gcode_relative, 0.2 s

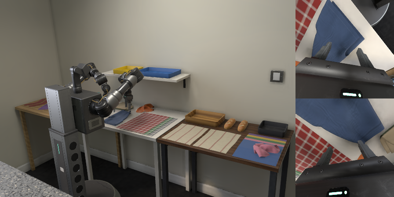R 519 -36 893, -1 7 -100, 45 89 6, 80. L 360 36 892, -1 -8 -100, -58 81 -6, 80. Base. Camera -1051 -1691 1645, 71 64 -29, 65 -75 -6

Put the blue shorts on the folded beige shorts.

T1 G91 G1 X-7.6 Y-8.7 Z2.9 A1.0 B0.6 C-8.0 S79.8
T2 G91 G1 X5.4 Y13.3 Z3.0 A-1.4 B0.0 C7.7 S80.0
